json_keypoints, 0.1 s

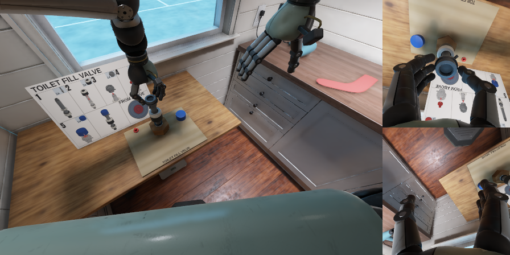R 461 -266 1210, 0 0 -100, 0 100 0, 126, tips 0 -75 145, 23 74 147, 0 74 147, -23 74 147. L 542 108 1066, 0 1 -100, -57 82 1, 46, tips 0 33 145, 23 -30 147, 0 -31 147, -23 -30 147. Camera 126 -8 1436, 57 -6 -82, -11 -99 0
{"right": {"points": [461.7, -266.1, 1330.1, 461.4, -339.0, 1210.1, 461.5, -192.9, 1210.2], "thumb": [0.0, -75.3, 145.1], "index": [23.0, 73.6, 146.7], "middle": [0.0, 73.6, 146.7], "ring": [-23.0, 73.6, 146.7]}, "left": {"points": [541.2, 106.8, 1186.1, 522.9, 135.4, 1066.4, 560.4, 81.2, 1065.9], "thumb": [0.0, 33.0, 145.2], "index": [23.0, -30.3, 146.8], "middle": [0.0, -30.6, 146.9], "ring": [-23.0, -30.2, 146.8]}}

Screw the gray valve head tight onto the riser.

{"right": {"points": [461.9, -266.1, 1330.0, 461.6, -339.0, 1210.0, 461.7, -192.9, 1210.1]}, "left": {"points": [541.5, 106.2, 1185.4, 529.7, 126.4, 1065.6, 554.1, 89.2, 1065.2], "thumb": [0.0, 27.0, 145.2], "index": [23.0, -27.3, 146.8], "middle": [0.0, -26.6, 146.9], "ring": [-23.0, -27.2, 146.8]}}
